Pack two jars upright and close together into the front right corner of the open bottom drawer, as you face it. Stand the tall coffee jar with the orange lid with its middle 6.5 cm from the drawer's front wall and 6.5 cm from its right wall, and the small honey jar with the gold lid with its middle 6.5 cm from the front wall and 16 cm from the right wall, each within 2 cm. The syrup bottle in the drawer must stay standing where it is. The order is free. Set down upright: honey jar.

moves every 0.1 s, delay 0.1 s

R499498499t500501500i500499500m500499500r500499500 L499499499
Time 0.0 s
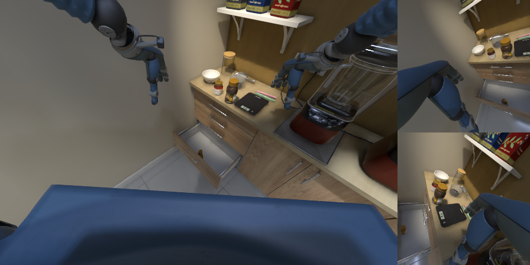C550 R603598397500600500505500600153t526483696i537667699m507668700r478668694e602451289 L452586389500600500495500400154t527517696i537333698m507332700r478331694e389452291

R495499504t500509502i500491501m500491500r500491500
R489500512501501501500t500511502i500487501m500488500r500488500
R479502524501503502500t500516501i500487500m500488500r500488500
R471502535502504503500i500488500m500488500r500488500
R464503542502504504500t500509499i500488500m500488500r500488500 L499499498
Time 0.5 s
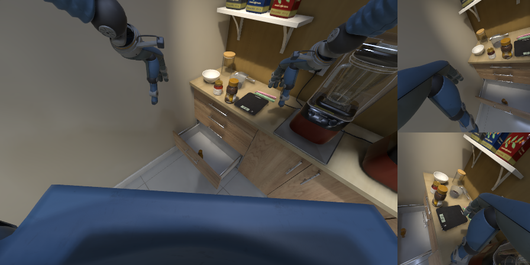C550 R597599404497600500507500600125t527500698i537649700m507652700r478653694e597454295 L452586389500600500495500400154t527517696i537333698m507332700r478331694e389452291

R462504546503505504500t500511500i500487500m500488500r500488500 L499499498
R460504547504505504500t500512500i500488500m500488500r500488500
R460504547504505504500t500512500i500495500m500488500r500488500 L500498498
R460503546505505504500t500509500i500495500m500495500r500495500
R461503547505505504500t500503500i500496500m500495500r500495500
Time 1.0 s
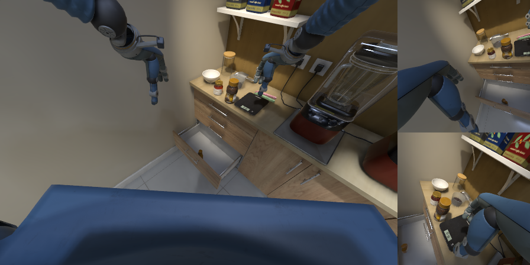C550 R579602425491600503515499599092t527516698i537634700m507634700r478634694e583463308 L452586389500600500495500400154t527517696i537333698m507332700r478331694e389452290

R461504547505505504500t500502500
R461504547505505504500t500507500i500496500m500496500
R461504547505505504500t500501500i500499500m500499500
R462504547505505504500t500508500i500495500m500497500
R462504547505505504500t500498500i500501500m499500500
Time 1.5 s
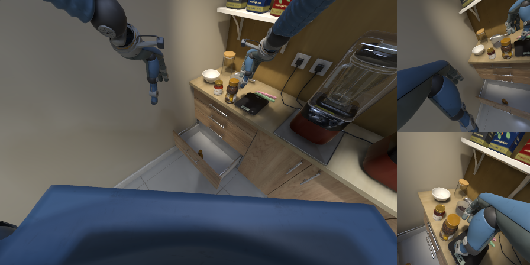C550 R562604446485599507522496597082t527521698i537629700m507630700r478632694e567476319 L452586389500600500495500400154t527517696i537333698m507332700r478331694e389451290

R462505547505506505500m500501500
R462507546505506505500m500501500
R463511546505505504500t500498500
R464516544505504503500
R466521541
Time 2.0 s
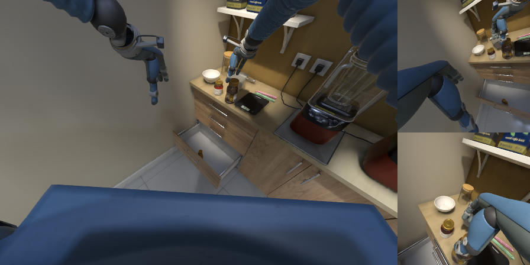C550 R545609467479597511530496595085t526520698i537630700m507631700r478632694e554497328 L452586389500600500495500400154t527517696i537333698m507332700r478331694e389451290

R471522534
R478519525
R486512515
hold
R500500500
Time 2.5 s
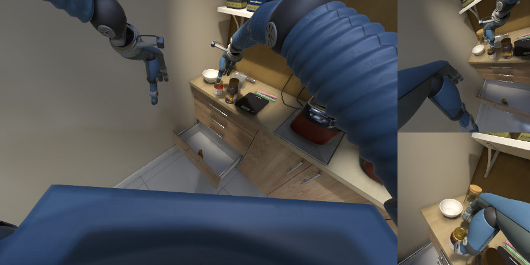C550 R535617478479597512531495595085t526519698i537630700m507631700r478632694e549517333 L452586388500600500495500400154t527517696i537333698m507332700r478331694e389451289

hold
hold
R502500498
R501507499
R501516499t500504500i500496500m500496500r500496500
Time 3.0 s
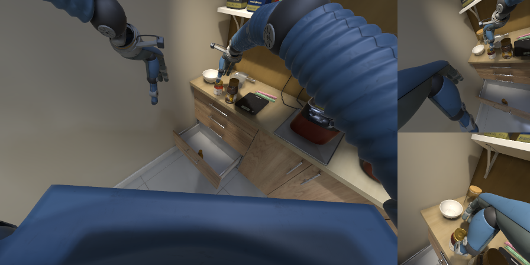C550 R535618479479597514531493595085t526519698i537630700m507631700r478632694e548517333 L452586388500600500495500400154t527517696i537333698m507332700r478331694e389451290

R501525499t500511500i500489500m500489500r500489500
R501529499t500506500i500497500m500499500r500494500
R501527499t500501500i500498500m500498500
R501522499t500506500i500493500m500492500r500493500
R501513498t500510500i500488500m500488500r500488500
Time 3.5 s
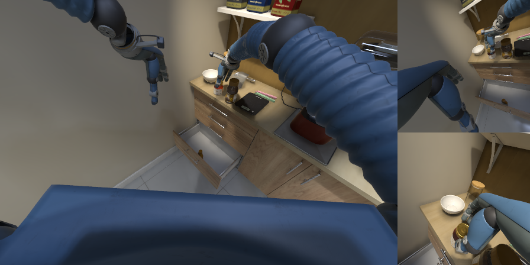C550 R535630479479597514531493595070t527527698i537622700m507623700r478623694e549527335 L452586388500600500495500400154t527517696i537333698m507332700r478331694e389451290

Rt500511500i500488500m500488500r500488500
Rt500511500i500489500m500489500r500495500
Rt500503500i500501500m500495500r500495500
Rt500506498i500496499m500499499r500496500
Rt501517496i500490498m500497498
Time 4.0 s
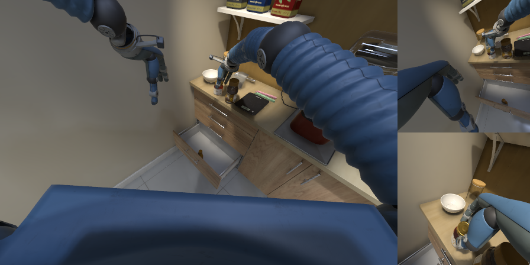C550 R535631480479597514531493595051t527536698i537614700m507612700r478609694e549528335 L452586388500600500495500400154t527517696i537333698m507332700r478331694e389451290

Rt502526493i500483496m501493497
R502496497t502526494m501492497
R502488497t502527494i499482496m500490497r500498500
R501479495
R496469488500498500500
